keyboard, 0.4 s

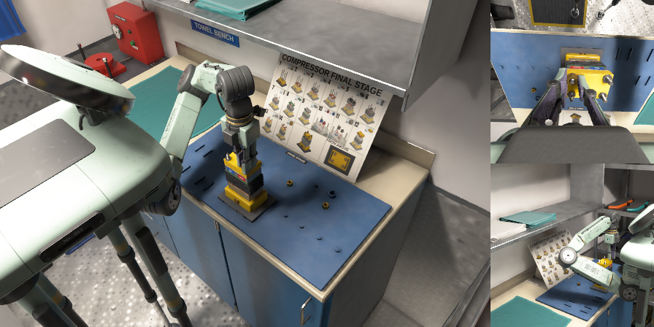R -61 702 715, 0 100 0, -75 0 66, 18. Base. Camera 912, -6 70 71, 100 9 0

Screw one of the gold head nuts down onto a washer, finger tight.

> e3 x9
